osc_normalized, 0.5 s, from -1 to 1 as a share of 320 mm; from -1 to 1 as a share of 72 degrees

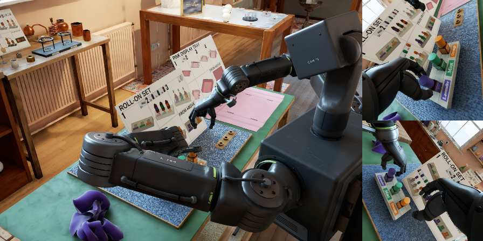R 491 -77 1071, 0 0 -100, 77 64 0, 41, tips 12 12 105, 20 66 106, 6 67 106, -8 34 55, -18 33 50. L 478 86 975, -2 1 -100, -89 46 2, 38, tips 13 -14 104, 20 -65 105, 5 -64 105, -8 -34 55, -18 -33 50. Base. Camera -168 626 1678, 63 -57 -52, -67 -74 0

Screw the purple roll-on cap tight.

[0.000, -0.004, 0.000, 0.000, 0.000, 0.000, -0.03, 0.000, 0.000, 0.000, 0.000, 0.000, 0.000, 0.000, 0.000, 0.000, 0.000, 0.000, 0.000, 0.000, 0.000, 0.000, -0.001, -0.004, 0.004, -0.003, -0.007, 0.362, 0.39, -0.002, -0.022, 0.000, 0.000, 0.026, 0.000, 0.002, 0.024, 0.000, 0.000, 0.000, 0.000, 0.000, 0.000, 0.000, 0.000, 0.000, 0.000]
